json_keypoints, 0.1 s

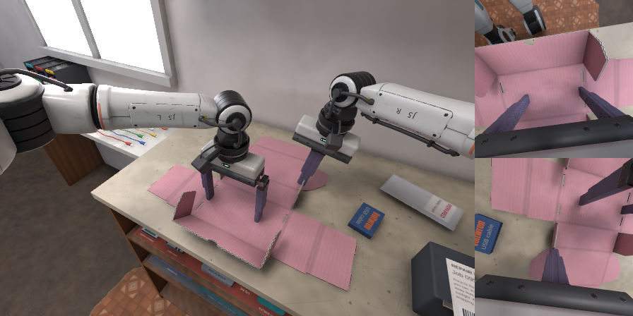R 601 -51 41, 5 16 -99, 26 95 17, 0. L 497 113 15, 1 0 -100, 27 96 0, 127. Base. Camera 150 20 470, 74 18 -64, 23 -97 0
{"right": {"points": [594.7, -69.7, 159.4, 597.9, -60.1, 39.4, 603.2, -41.1, 42.8]}, "left": {"points": [496.4, 113.5, 134.8, 517.1, 184.2, 14.8, 477.2, 42.5, 14.7]}, "base": [0.0, 0.0, 0.000]}

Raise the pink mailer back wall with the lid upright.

{"right": {"points": [588.2, -67.5, 160.2, 590.9, -58.1, 40.1, 596.4, -38.7, 43.5]}, "left": {"points": [495.6, 114.3, 117.8, 516.3, 185.6, -2.0, 474.7, 43.6, -2.4]}}
